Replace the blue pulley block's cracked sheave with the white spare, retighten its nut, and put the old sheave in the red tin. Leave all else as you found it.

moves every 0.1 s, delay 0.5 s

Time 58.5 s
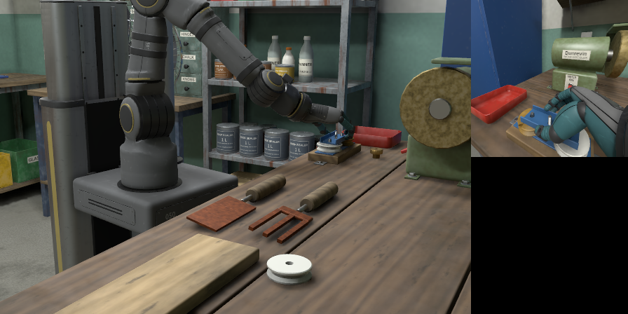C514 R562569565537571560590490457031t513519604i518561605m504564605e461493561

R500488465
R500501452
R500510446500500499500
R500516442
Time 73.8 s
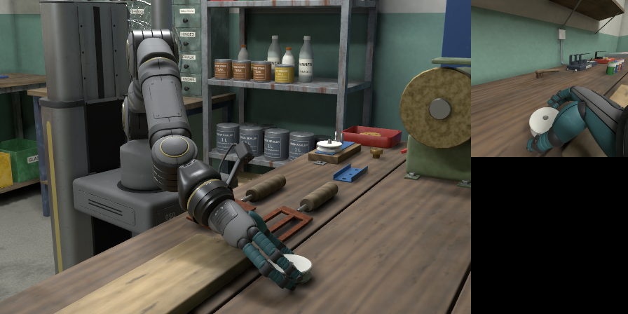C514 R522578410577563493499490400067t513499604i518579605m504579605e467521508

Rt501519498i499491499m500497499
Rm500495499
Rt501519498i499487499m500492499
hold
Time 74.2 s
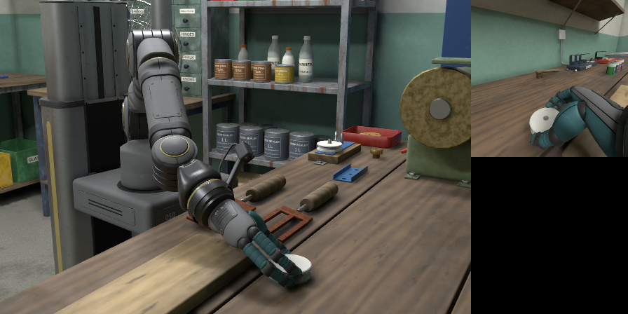C514 R522578410577563493499490400050t513507605i518569606m504569606e467521508

R500498500
R500489501
R502479505500499500500
R505472517500496500500t501520496m500490498
R509472530500492500500
R513479544501488499500
R517487555501485499500
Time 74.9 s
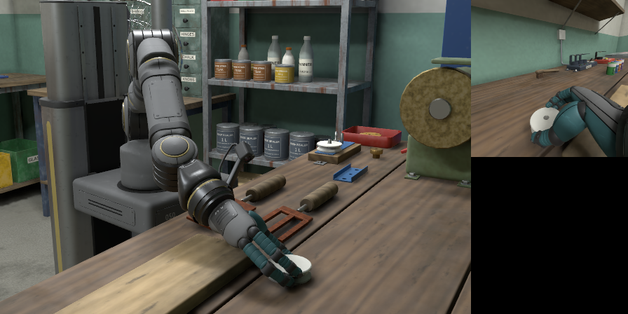C514 R522578410577563493499490400048t513509605i518569605m504570605e467521508

R518492561501484499500
R519494563501483499500
R519494563501483499500
R519495563501483499500t500518498m502488498
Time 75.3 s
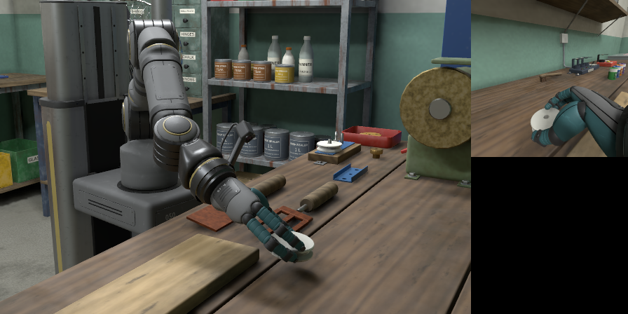C514 R523570415578563496502490400045t513511604i518565605m502571606e466515512

R519495563501483499500
R519495563501482499500
R520494563501482499500
R520494563501483499500
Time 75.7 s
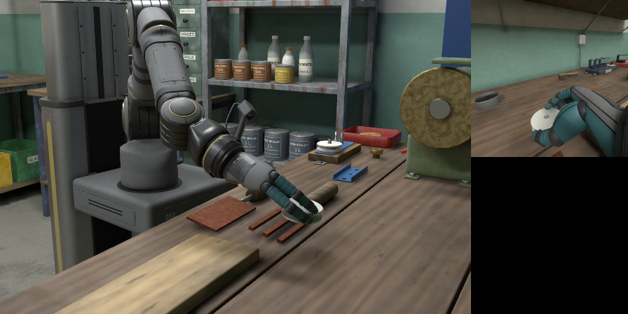C514 R529567435578562510519491402045t513511604i518565605m502571606e464506522

R520494563501483499500
R520495563501483499500
R520495563501483499500
R520495563501483499500
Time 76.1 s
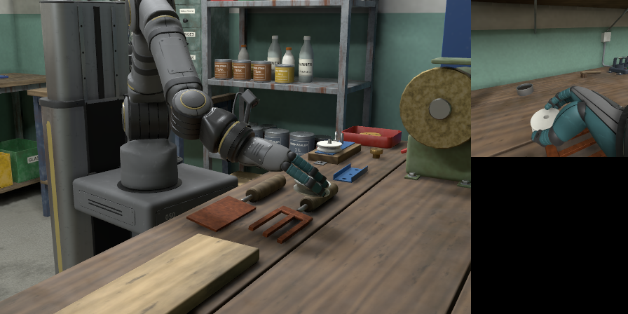C514 R535565458575561525538491408045t513510605i518565605m503571606e463500531

R519494562501483499500
R519494562501483499500
R519494562501483499500
R520495562501483499500
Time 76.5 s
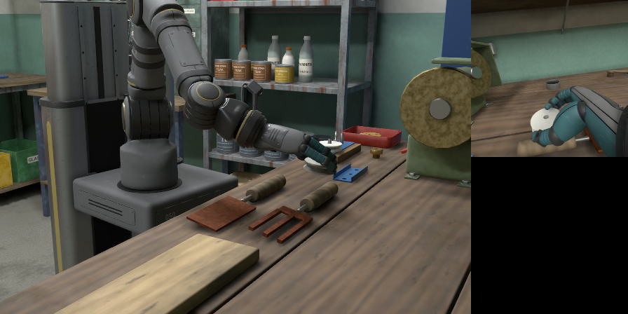C514 R541563480570560540555491417045t513510605i518565605m503571606e462497539

R520495562501483499500t499519497
R520495562501483499500
R520494562501483499500
R520494562500483499500
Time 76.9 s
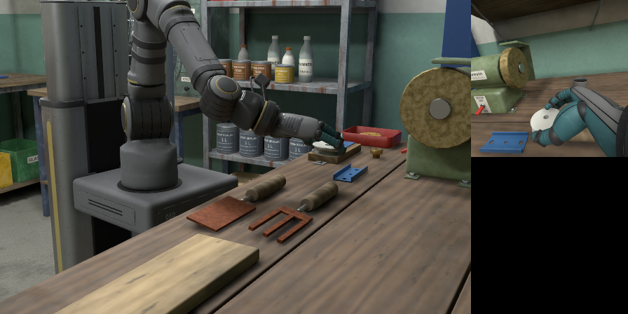C514 R547561503561559554571491430045t513510605i518565605m503571606e462494547

R520494562500484498500
R520494562501484498500
R520494562501484499500
R519496561501484499500
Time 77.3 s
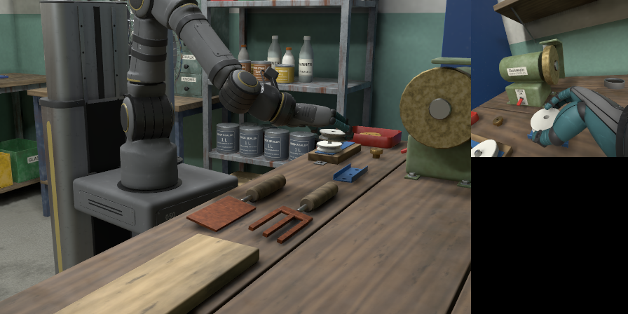C514 R554559525549557565583491445045t512510605i518565605m503571606e461494552

R517504555501486499500
R514514545501488499500t502519497
R509523529501492499500
R505525515
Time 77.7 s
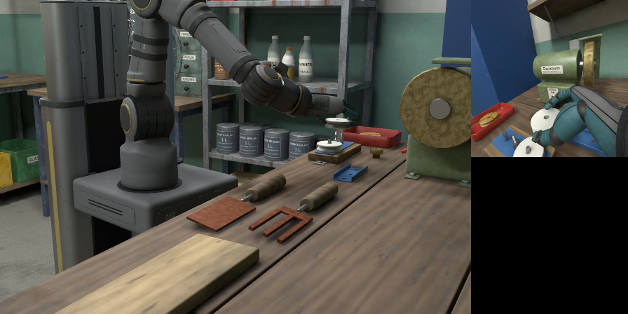C514 R560557548536557574592489463045t512510605i518565605m503571606e462493555

R501518505
hold
R500502499
hold
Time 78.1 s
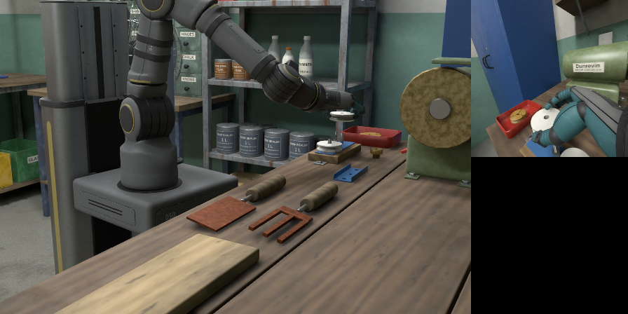C514 R565558568523556580597489480045t512510605i518565605m503571606e467494553

hold
hold
hold
R499499498
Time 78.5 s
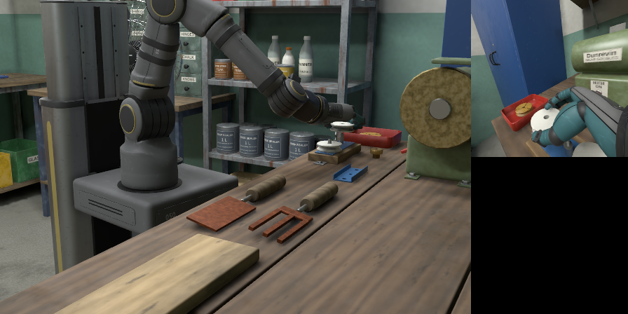C514 R566565572521555581598488483045t513510605i518565605m503571606e471496549

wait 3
R500500499
R500501498501500499500
R500502498
R500504498502499499500
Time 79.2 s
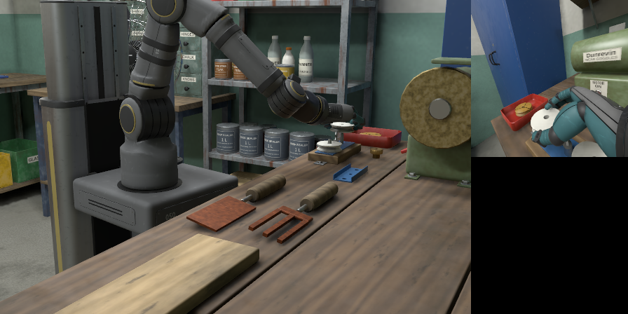C514 R566565572521555581598488483045t513510605i518565605m503571606e471496549

R500505499
R500505499
R500505500
R500506500
R500506499
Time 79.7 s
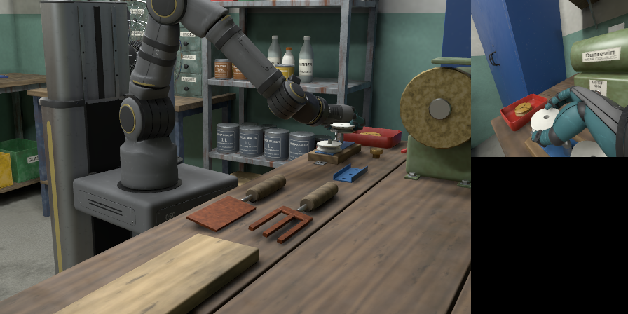C514 R566566571521554581598488483045t513510605i518565605m503571606e472496548

R500506499
R500505499
R500506499
R500505499
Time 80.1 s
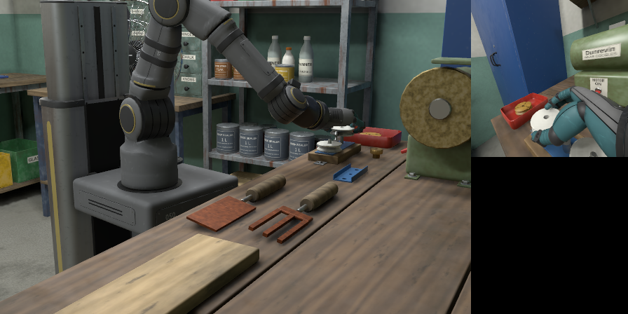C514 R567567571521553582598488484045t513510605i518565605m503571606e473497546

R500506499
R500505499
R500506499
R499505499
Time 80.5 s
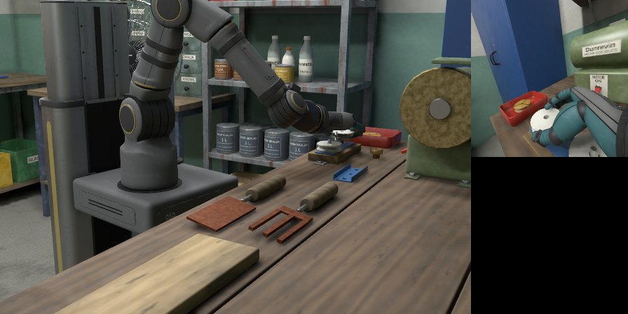C514 R567570571521553582598487484045t513510605i518565605m503571606e474498545

R499504499
hold
hold
hold
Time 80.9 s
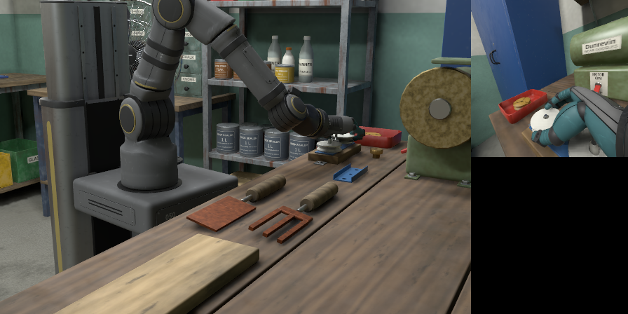C514 R567572571521553582598487484045t513510605i518565605m503571606e475498544

Rt500510499i499496499m501494499
Rt499500500i499500500m500499500
Rt500499500i500501500m500501500
Rt500499500i500502500m500501500
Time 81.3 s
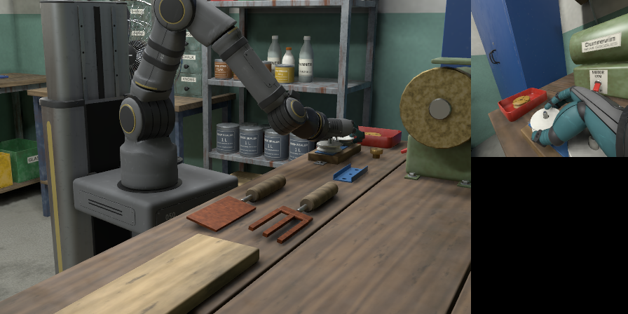C514 R567573571521553582598487483045t513510605i518565605m503571606e476499543

Rt500498500i500503500m500502500
R500499500t500497500i500503500m500503500
R500490499t500494500i499511500m500507500
R500479497499501500500i499512500m500505500
R499470489498502500500t500497500i499508500m500501500
R498468479497504501500i500501500m500497500
R497477463496506502500i500498500
R495488450495508503500
